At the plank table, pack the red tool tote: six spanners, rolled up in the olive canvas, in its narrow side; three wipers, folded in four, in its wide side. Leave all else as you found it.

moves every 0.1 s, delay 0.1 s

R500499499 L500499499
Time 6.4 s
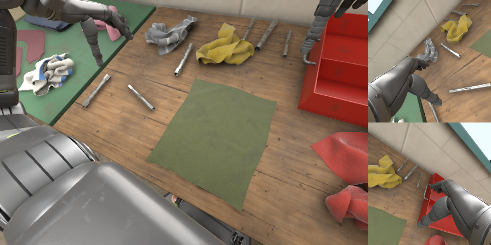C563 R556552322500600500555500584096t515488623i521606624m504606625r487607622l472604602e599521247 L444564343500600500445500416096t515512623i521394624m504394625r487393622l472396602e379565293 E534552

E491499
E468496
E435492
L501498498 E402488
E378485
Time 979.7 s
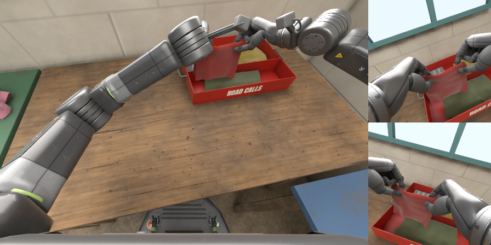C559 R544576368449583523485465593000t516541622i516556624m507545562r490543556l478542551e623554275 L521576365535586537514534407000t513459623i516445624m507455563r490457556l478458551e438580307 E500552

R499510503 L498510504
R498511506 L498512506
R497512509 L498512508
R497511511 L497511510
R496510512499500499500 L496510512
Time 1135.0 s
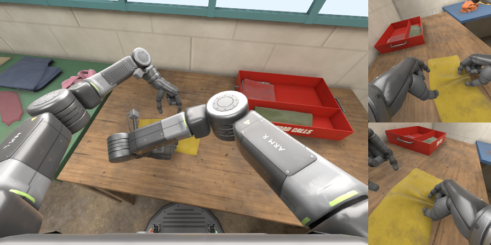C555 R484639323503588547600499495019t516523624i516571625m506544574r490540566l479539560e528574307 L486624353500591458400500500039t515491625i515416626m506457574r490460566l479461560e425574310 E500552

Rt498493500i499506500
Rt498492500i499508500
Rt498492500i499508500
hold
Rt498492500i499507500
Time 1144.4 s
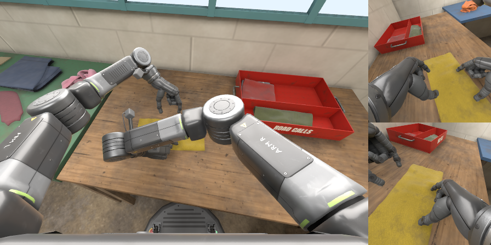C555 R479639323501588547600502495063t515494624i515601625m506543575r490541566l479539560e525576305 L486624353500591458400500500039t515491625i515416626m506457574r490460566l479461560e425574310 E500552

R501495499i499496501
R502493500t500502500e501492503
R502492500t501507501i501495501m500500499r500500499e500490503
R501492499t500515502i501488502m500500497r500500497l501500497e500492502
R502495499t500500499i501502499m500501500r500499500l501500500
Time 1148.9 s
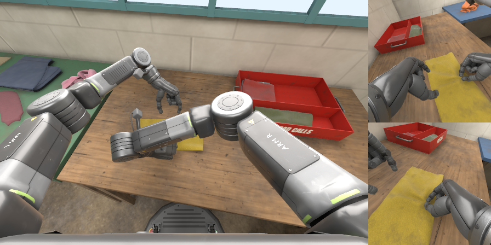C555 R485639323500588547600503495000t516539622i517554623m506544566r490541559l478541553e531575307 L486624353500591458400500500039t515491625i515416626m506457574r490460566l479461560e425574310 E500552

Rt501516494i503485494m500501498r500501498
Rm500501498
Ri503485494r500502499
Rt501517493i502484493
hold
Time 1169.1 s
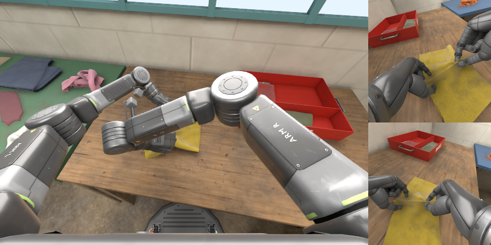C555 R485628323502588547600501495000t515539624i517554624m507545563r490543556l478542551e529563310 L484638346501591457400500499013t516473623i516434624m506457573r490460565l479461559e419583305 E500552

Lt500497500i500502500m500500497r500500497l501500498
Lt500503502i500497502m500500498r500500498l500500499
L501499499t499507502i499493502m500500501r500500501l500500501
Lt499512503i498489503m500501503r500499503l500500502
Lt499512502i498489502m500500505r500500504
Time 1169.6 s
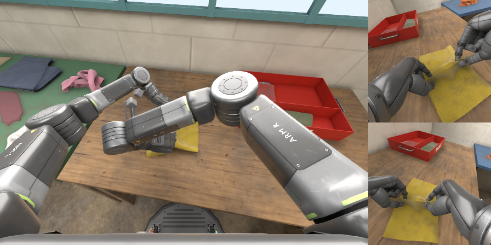C555 R485628323502588547600501495000t515539624i517554624m507545563r490543556l478542551e529563310 L484638346501591458400500499004t516467623i516439624m507457570r490460562l479460556e419583305 E500552

Li499493501m500500502r500500502l500500502
L501499499m500499502r500500502
Ll500500502
hold
Lt500497500i500502500
L501499499t501490498i501509498m500500499r500500499l500500499
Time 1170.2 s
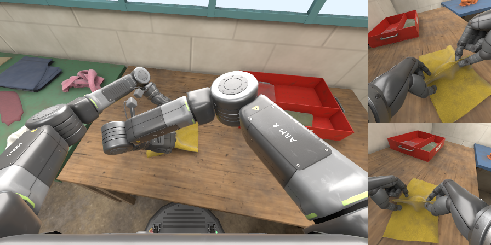C555 R485628323502588547600501495000t515539624i517554624m507545563r490543556l478542551e529563310 L484638346501591457400500499019t515477624i515429625m507456574r491459566l479460559e420583305 E500552

Lt500498500i500502500m499500500r499500500l500501500
Lt501492498i501508498m500500499r500500499l500500499
Lt500502501i500498501m500500501r500500501l500500501
Lt500498500i500502500m500500501r500501500l501500500
Lt501492498i501508498m500500498r500500498l500500498
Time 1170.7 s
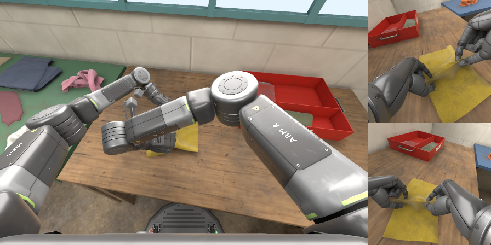C555 R485628323502588547600501495000t515539624i517554624m507545563r490543556l478542551e529563310 L484638346501591457400500499009t515470623i516435625m507456574r490460566l479461559e420583305 E500552

Lt500499500i500501500m499500500r499500500l501500500
Lt500495499i500504499m500500498r500499499l500500499
Lt499503501i499496501m500500501r500500501l500500501
Lt500495499i500505499m500500499r500500499l500500499
Lt501488496i502512496m500500497r500500497l500500497
Lt501484495i502516495l501500497
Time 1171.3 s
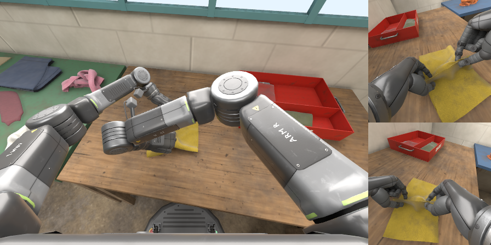C555 R485628323502588547600501495000t515539624i517554624m507545563r490543556l478542551e529563310 L484638346501591457400500499003t515466623i516439624m506456573r490460565l479461559e420583305 E500552

Lt501487496i502512496m500500497r500500497
Li502512496m500500497r500500497l501499498
Lt501486495i502513495m500500497l500499498
Li502514495m500500497r500500497l500500498
Lt501485494m500500497r500499497l500500498
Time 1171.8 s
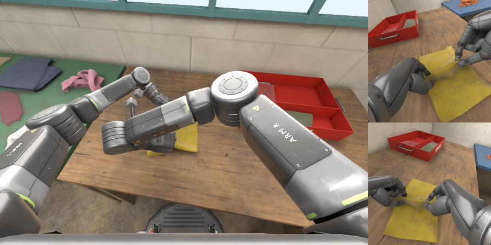C555 R485628323502588547600501495000t515539624i517554624m507545563r490543556l478542551e529563310 L484638346501591457400500499000t516461622i516445623m506456568r490460560l479460554e420583306 E500552

Li503515494m500500497l500499498
Lt502484494
Lm500499498r500499499l500499499
Li502515493l500499499
Lr499499499
Lt500484494i501516493r499499499
hold
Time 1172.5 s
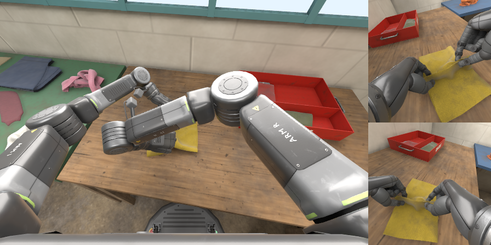C555 R485628323502588547600501495000t515539624i517554624m507545563r490543556l478542551e529563310 L484638346501591458400500499000t517461623i518445624m506455563r490458557l478458551e420583305 E500552

Lr500499499
Lt502483493
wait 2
L501498499
L501496499
L501493500501501501500
L501491500
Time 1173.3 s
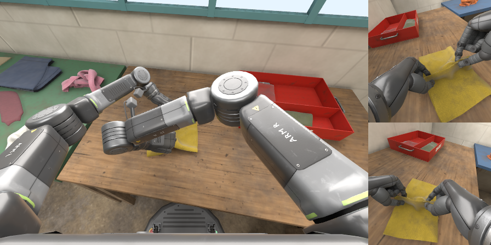C555 R485628323502588547600501495000t515539624i517554624m507545563r490543556l478542551e529563310 L484638346501590457400500499000t516460623i516445624m506455563r490457556l478458551e419582306 E500552

L502489500
L502488501501500500500
L502488501
L501490500501501500500
L501493500
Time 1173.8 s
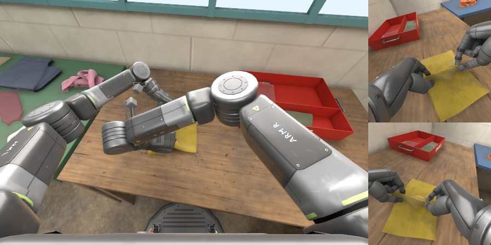C555 R485628323502588547600501495000t515539624i517554624m507545563r490543556l478542551e529563310 L484633347500591459400500500000t516460623i516445624m506455563r490457556l478458551e419580306 E500552

L501495500
hold
hold
hold
R501497499501499500500 L501497499e499496501
R502494499 L502494499
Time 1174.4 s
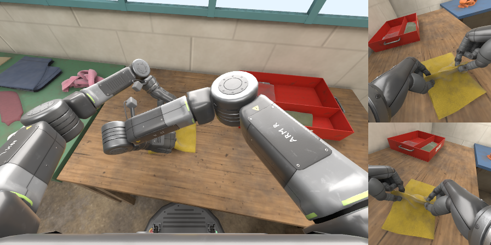C555 R485628323502588547600501495000t515539624i517554624m507545563r490543556l478542551e529563309 L484631347499591459400500501000t516460623i516445624m506455563r490457556l478458551e419579307 E500552

R503490499501498500500e501489502 L502490499501499500500
R504487499501497500500e503485503 L503487498502499500500
R504483498502496500500e503483503 L503483499502498500500
R504480498502496500500e502482502 L503480499502498500500
R504478499501496500500e504480502 L501478499501497500500
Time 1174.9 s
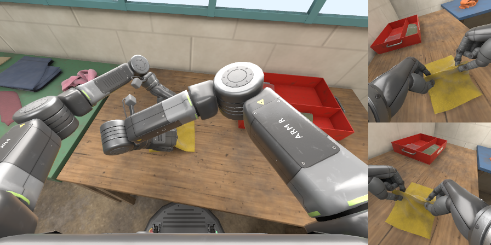C555 R486622323500587549600501499000t515539624i517554624m507545563r490543556l478542551e530557311 L485626347500592461400500499000t516460623i516445624m506455563r490457556l478458551e416577307 E500552

R505477500501495500500e505479502 L500476498501496500500
R505476500501494499500 L499475498500494500500
R504474499500493499500 L499474499500493500500
R504473499500493500500 L498474499500493500500
R505473500500493500500 L498473499500493500500
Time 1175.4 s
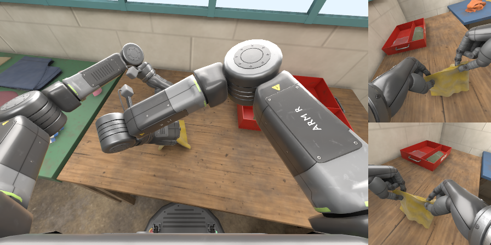C555 R487611323496587550600500509000t516539624i517554624m507545563r490543556l478542551e534547312 L485614347503593462400500491000t516460623i516445624m506455563r490457556l478458551e411572306 E500552

R504476500500494500500 L498475499500494500500
R503480499500495500500e506481499 L498480498500495500500
R502485499500496500500e504487499 L499485499500496500500
R502490499500497500500e505492500 L500489499500497500500
R502495500
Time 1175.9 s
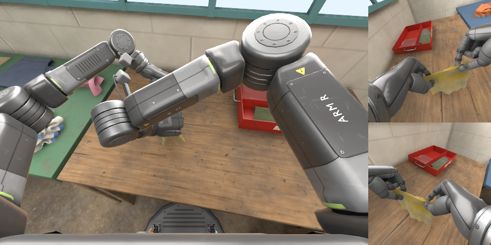C555 R488600323490587549598500520000t516539624i517554624m507545563r490543556l478542551e538537312 L484603347507593463402500480000t516460623i516445624m506455563r490457556l478458551e406568305 E500552

L501498499
hold
hold
hold
hold
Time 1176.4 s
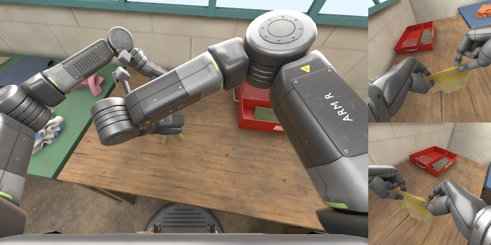C555 R489598324490587549598500521000t516539624i517554624m507545563r490543556l478542551e539536312 L484602347508593463402500479000t516460623i516445624m506455563r490457556l478458551e406567305 E500552

hold
hold
hold
hold
hold
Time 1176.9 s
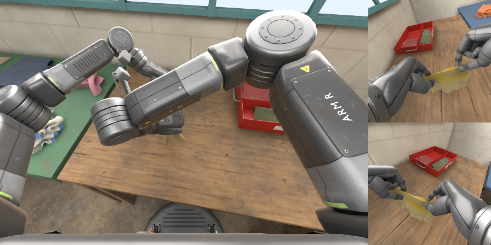C555 R489598324490587549598500521000t516539624i517554624m507545563r490543556l478542551e539537312 L484602347508593463402500479000t516460623i516445624m506455563r490457556l478458551e406567305 E500552

hold
hold
R504498501501498500500 L502498501500499500500
R507496504501496500500 L504496503500497500500
R512494509500494499500e517497503 L506494507501493499500e500495501
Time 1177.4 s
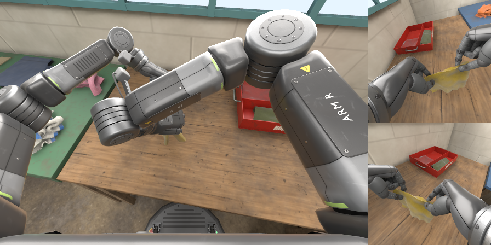C555 R489598324489587549598500522000t516539624i517554624m507545563r490543556l478542551e539536312 L484602347508593463402500479000t516460623i516445624m506455563r490457556l478458551e406567305 E500552

R516492514500492499500e523496503 L508492510501491499500
R520491518501489498500e530485501 L510490513501488498500
R523490520501487498500e531471496 L512489514500487498500
R524488521501486498500e531466492 L512488515501486497500
R524488521501486498500e536473492 L512489516501486498500
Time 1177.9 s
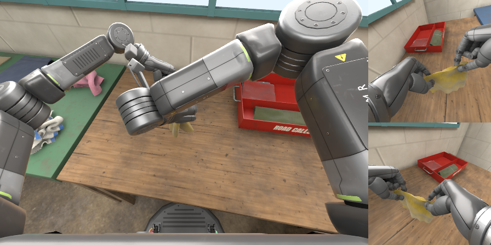C555 R497595332484587547593497537000t516539624i517554624m507545563r490543556l478542551e552529312 L488598353516593466407503462000t516460623i516445624m506455563r490457556l478458551e406565305 E500552

R524488521501486498500 L512489515501486498500
R524488522501486498500 L512489515501486498500
R524489522501486498500 L512489514501486498500
R522490519501486498500 L511490513501486498500
R520491517501486498500e538501490 L510490510502486498500
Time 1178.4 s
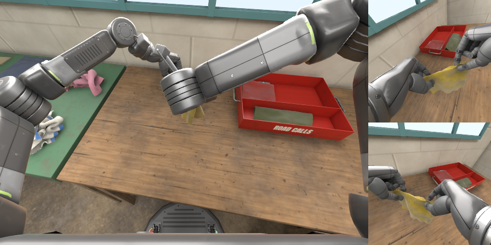C555 R509589343475587543580493560000t516539624i517554624m507545563r490543556l478542551e571520307 L494593362528592473420506440000t516460623i517445624m506455563r490457556l478458551e408562306 E500552

R518492515502486498500e536504490 L508492506502486498500
R515494513502487498500t501519492e531504490 L507494502502487498500
R513495511502487498500 L506495500502486498500
R512495510502487498500 L505495500502486498500
R512494510503486499500 L505495499503486498500e496490499
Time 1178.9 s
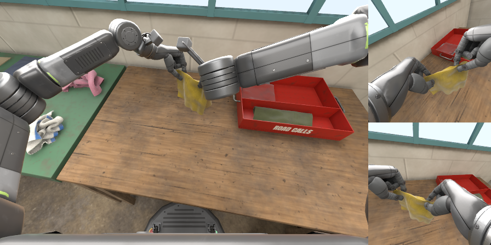C555 R517586351469587538562489577000t516539624i517554624m507545563r490543556l478542551e589521302 L499590366537592483438511423000t516460623i517445624m506455563r490457556l478458551e406560306 E500552

R512495510503486499500 L506495498502486499500
R512495510502486499500 L506495498502486499500
R512495510502486499500 L506496499502486498500
R512495511502486499500 L505496499502486498500
R512495511503487498500 L505495498502486498500
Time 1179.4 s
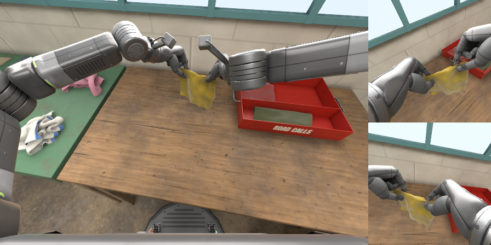C555 R523584357461586533541484590000t516539624i517554624m507545563r490543556l478542551e602523294 L502588367542591497459516410000t515460623i517445624m506455563r490457556l478458551e404556305 E500552

R511495511503487498500 L506495498502486499500
R510494513502486499500 L506494500503486499500
R509492515502486499500 L506491503503487499500
R508488518504487499500e506496492 L505488507503487499500
R507486521504487500500 L504486509504486499500
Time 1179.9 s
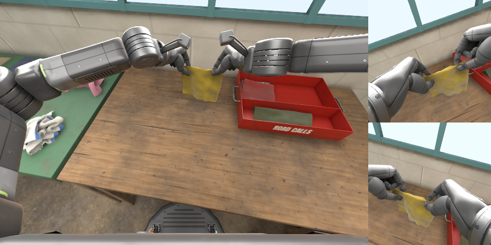C555 R528582364457586526517480596000t517539624i517554624m507545563r490543556l478542551e610525288 L505585368543590512483521404000t515460623i517445624m506455563r490457556l478458551e407557307 E500552

R505486521504488500500e500498499 L503486510504488499500
R503486519504490500500e500501501 L503486509504490500500
R502490513503493500500e499502502 L501490507503492500500
R501492509502495500500e499502502 L501494504502495500500
L500496502
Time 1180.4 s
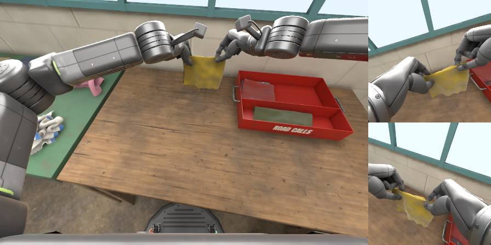C555 R531576374452585522498473596000t517539624i517554624m507545563r490543556l478542551e610523287 L506579373540588526502527404000t515460623i517445624m506455563r490457556l478458551e413555310 E500552

hold
R499499499
hold
hold
hold
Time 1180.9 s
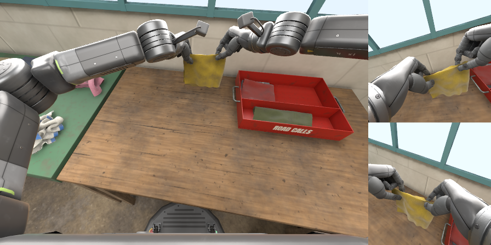C555 R531575375452585522496473596000t517539624i517554624m507545563r490543556l478542551e610524287 L507578374539588527504528404000t515460623i517445624m506455563r490457556l478458551e414555311 E500552

hold
R498499498 L497500498
hold
L498499499
hold
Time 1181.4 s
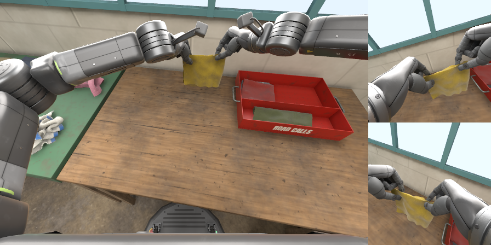C555 R531575375452585522496473596000t517539624i517554624m507545563r490543556l478542551e610524287 L506579374539588527504528404000t515460623i517445624m506455563r490457556l478458551e414555310 E500552

hold
hold
B500499497
B501498486
B501495469
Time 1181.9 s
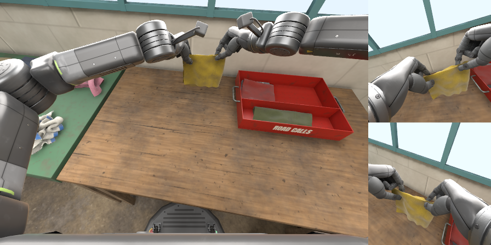C555 R531575375452585522496473596000t517539624i517554624m507545563r490543556l478542551e611524287 L506579374539588527504528404000t515460623i517445624m506455563r490457556l478458551e414555310 E500552

B502492453
B502490441
B502489434
B502489433
R499498498 B502490438
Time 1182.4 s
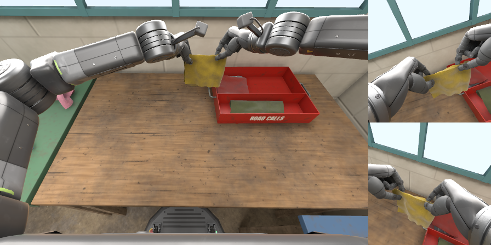C555 R531575375452585522496473596000t517539624i517554624m507545563r490543556l478542551e611524287 L506579374540588527504527404000t515460623i517445624m506455563r490457556l478458551e414555310 E500552

B502491445
B501493457
B501495473
B500498490
hold
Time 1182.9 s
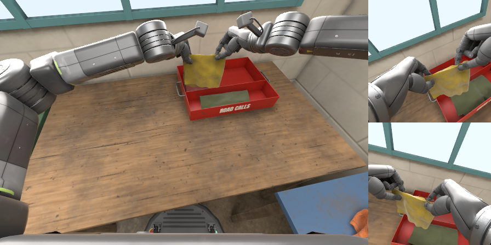C555 R530575375452585522496473596000t516539624i517554624m507545563r490543556l478542551e610524287 L506579374539588527504528404000t515460623i517445624m506455563r490457556l478458551e413555310 E500552

hold
hold
hold
R500499499 L500499499
hold
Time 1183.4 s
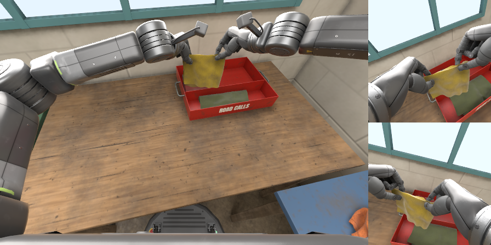C555 R531575375452585522496473596000t516539624i517554624m507545563r490543556l478542551e611524287 L506579374539588527504528404000t515460623i517445624m506455563r490457556l478458551e414555310 E500552

hold
hold
hold
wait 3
R502498499 L502498499
R505498500501499500500 L505498498501499500500
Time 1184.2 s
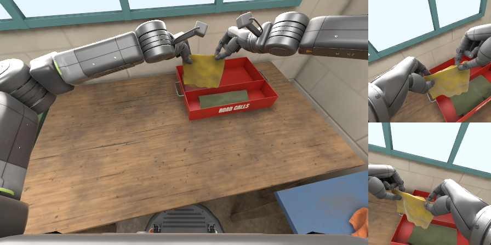C555 R530575375452585522496473596000t516539624i517554624m507545563r490543556l478542551e610524287 L506579374539588527504528404000t515460623i517445624m506455563r490457556l478458551e414555310 E500552

R509498501502497500500 L509498498502497500500
R512498501502496500500e507505495 L513499497502496500500
R516498502503496500500e510507493 L517498497503495500500
R518499502503495501500e510508493 L519498497503495500500
R517498502503495501500e509507493 L518498497503496500500
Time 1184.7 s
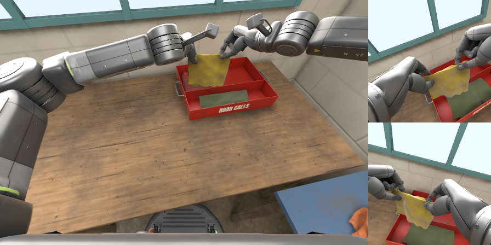C555 R536575376451584522491470595000t516539624i517554624m507545563r490543556l478542551e613525285 L512578373538587531509530405000t515460623i517445624m506455563r490457556l478458551e420555312 E500552

R514498502502496500500e507505494 L514499497502496500500
R509497501502497500500e505506497 L509497497502497500500
R505497501e504506498 L505498498502498500500
Re503506499 L502498499
L500499499
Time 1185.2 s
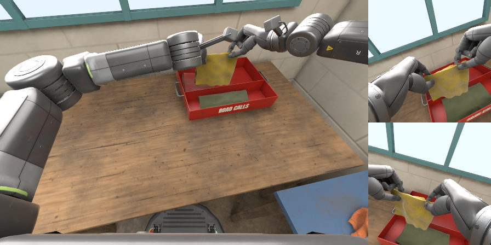C555 R542574377448583522486466593000t516539624i517554624m507545563r490543556l478542551e617529282 L518578373536586537515534407000t515460623i517445624m506455563r490457556l478458551e427556314 E500552

R499499498
hold
hold
hold
hold
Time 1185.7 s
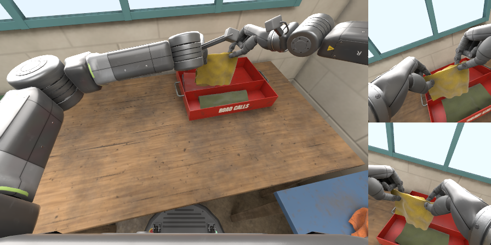C555 R543574377449583522486466593000t516539624i517554624m507545563r490543556l478542551e617529282 L519578373535586537515534407000t515460623i517445624m506455563r490457556l478458551e428556314 E500552

R498499499
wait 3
R498501499e502510501 L499502499e503513500
R498509499e506531502 L499509499e507542500
R499519499e509551503 L499519500499500500500e513567499
R500526500e509558504 L499526500e517575497
